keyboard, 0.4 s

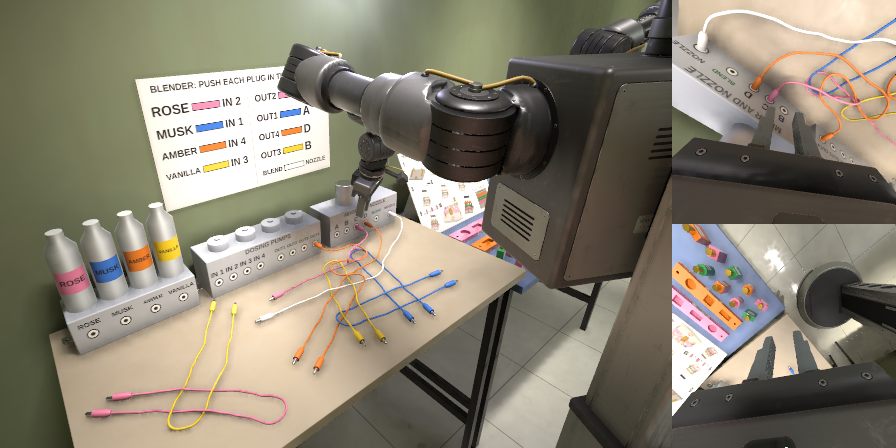R 528 342 885, 0 100 0, 22 0 -98, 26. L 65 468 1013, -15 96 26, -44 17 -88, 26. Camera 590, -1 45 89, 100 2 0

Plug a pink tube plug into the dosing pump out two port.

L> a75 f3 s79 k3 q24
